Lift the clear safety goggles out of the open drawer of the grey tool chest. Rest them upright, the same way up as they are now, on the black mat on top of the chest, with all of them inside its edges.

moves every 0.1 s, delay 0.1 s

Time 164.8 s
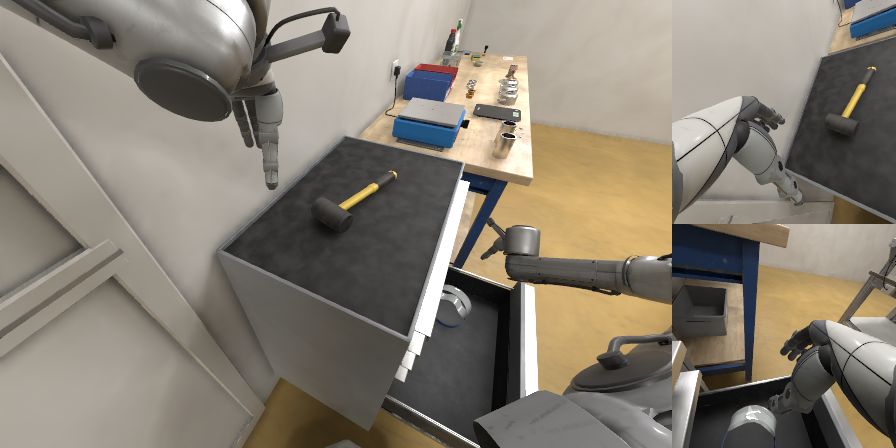C543 R635673400483594530587500549070t512508634i525594635m506594635r489595631e636577299 L475549338500600500531500405104t509510633i525388635m506387635r489387631e419462260

R500519499e498522501 L499520499e501520503
R500525499e497527501 L499525499e502523505
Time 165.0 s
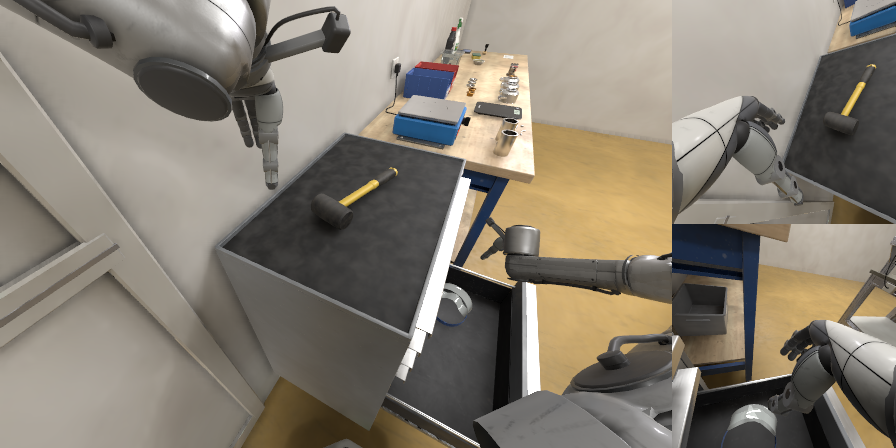C543 R634673400483594530587500549070t512508634i525594635m506594635r489595631e636577299 L475549338500600500531500405104t509510633i525388635m506387635r489387631e419462260

R499524499e497527501 L499525499e502523505
R499521499e498524501 L499522498e501522503
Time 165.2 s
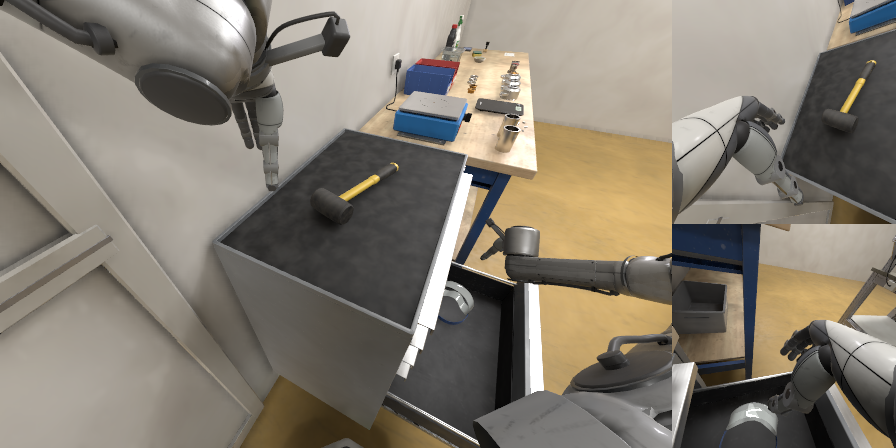C543 R635674400483594530587500549070t512508634i525594635m506594635r489595631e635578299 L475550338500600500531500405104t509510633i525388635m506387635r489387631e420462261

R500518498e499522501 L499519498e501521502
R500517498e499521501 L500518498e501521502
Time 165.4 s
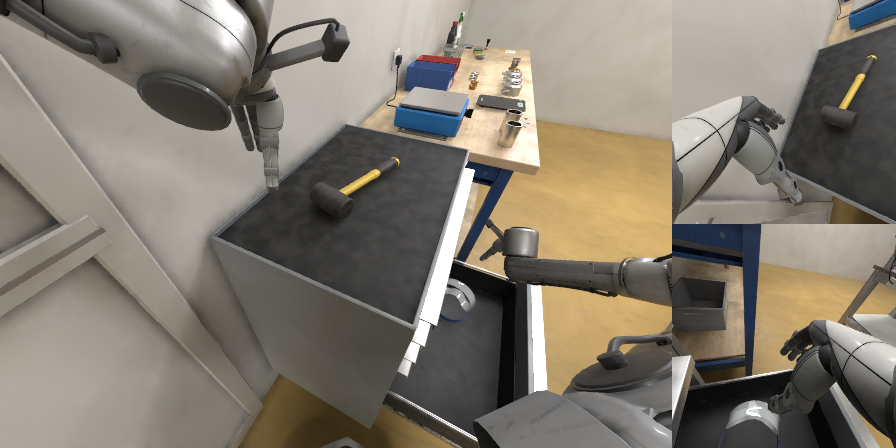C543 R634675399483594530587500549070t512508634i525594635m506594635r489595631e635579299 L475551338500600500531500405104t509510633i525388635m506387635r489387631e419462261

R500518499e499521501 L500518498e502521502
R499519499e499523502 L499520498e502521502
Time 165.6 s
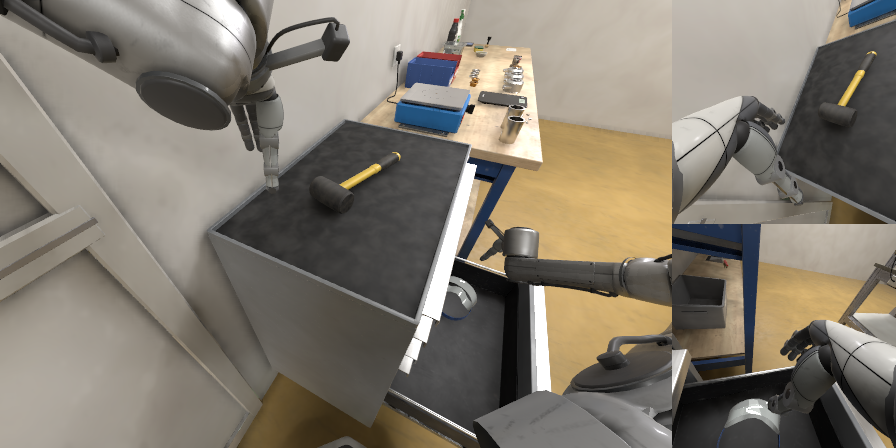C543 R635675399483594530587500549070t512508634i525594635m506594635r489595631e635578299 L475551338500600500531500405104t509510633i525388635m506387635r489387631e420462261

R499519499e499523501 L499520499e501521502
R500518499e499522501 L499519499e501521502
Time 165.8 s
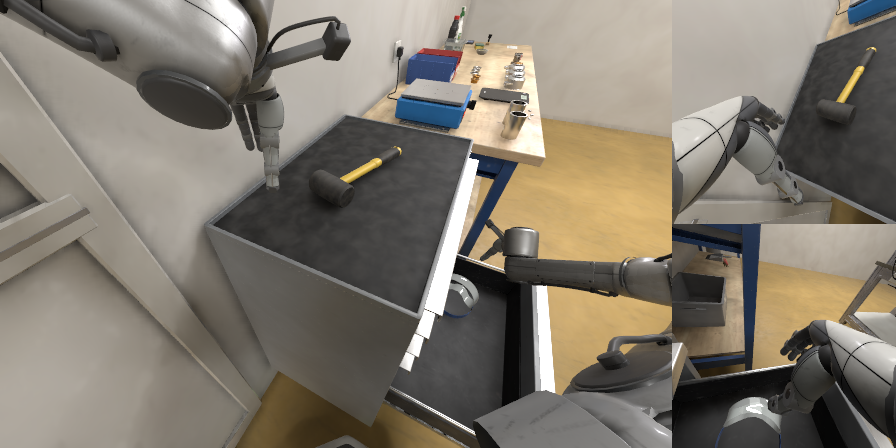C543 R634675399483594530587500549070t512508634i525594635m506594635r489595631e635579299 L475551338500600500531500405104t509510633i525388635m506387635r489387631e420462261

R500518499e499521502 L499518498e501521502
R500518499e499521502 L499519498e501521502
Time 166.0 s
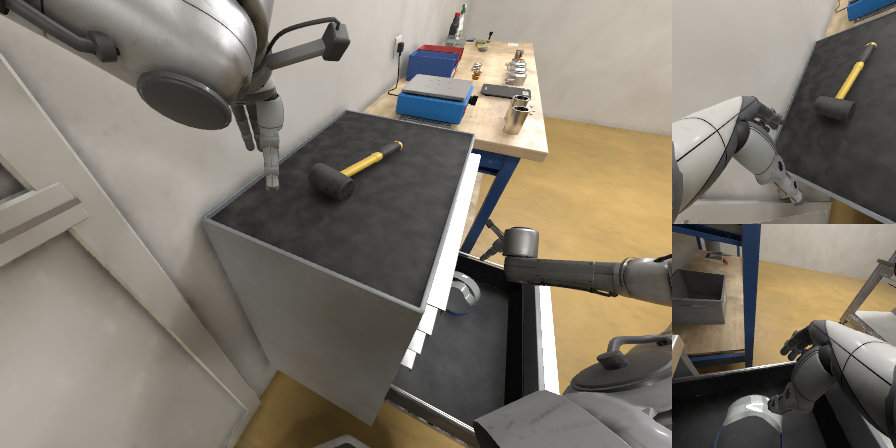C543 R634675399483594530587500549070t512508634i525594635m506594635r489595631e635579299 L475551338500600500531500405104t509510633i525388635m506387635r489387631e420462261

R499518499e499522501 L499519499e501521502
R499519499e499523501 L499520499e502521502
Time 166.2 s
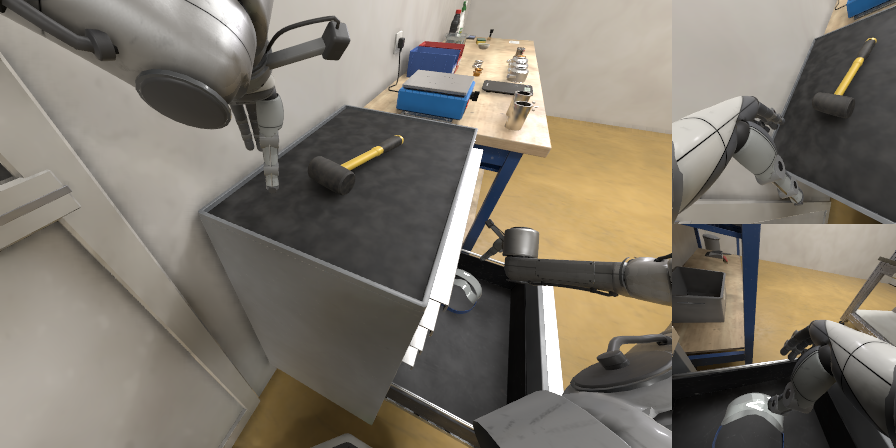C543 R635675399483594530587500549070t512508634i525594635m506594635r489595631e635578299 L475551338500600500531500405104t509510633i525388635m506387635r489387631e420462261

R499517499e499521501 L500517498e501521501
R500511499e501516501 L500512498e501519499
